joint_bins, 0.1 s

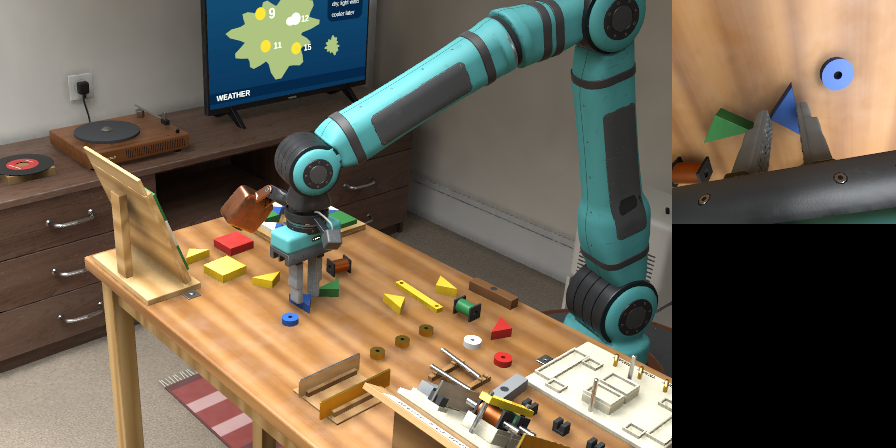R joints 10 10 107 0 63 70, 709 -120 26, 0 0 -100, 99 16 0, 25. Base. Camera 1343 897 702, -51 -75 -42, -83 55 3

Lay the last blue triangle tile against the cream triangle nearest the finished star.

128 126 125 128 133 129 35 128 128 128
